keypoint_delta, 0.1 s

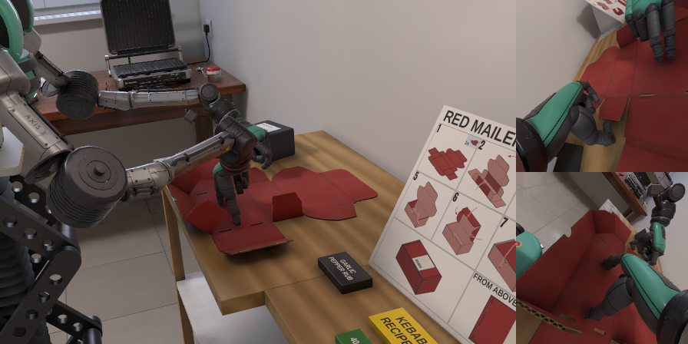R -98 527 1146, 6 100 4, -29 -2 96, 96, tips 17 -9 123, 24 103 125, 6 103 125, -10 40 66, -22 39 59. L -45 527 1356, 16 98 -12, -78 20 60, 29, tips 20 -17 107, 16 -78 107, 6 -44 74, -10 -40 66, -22 -39 60. Base. Camera 543, -3 36 93, 100 8 0

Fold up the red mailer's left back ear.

R499511501499498501501501492t499503500m500504500r500500500l500500499 L501514493507500494506497494t496501500i500500500m500500500r500500500l500500500 B500500500
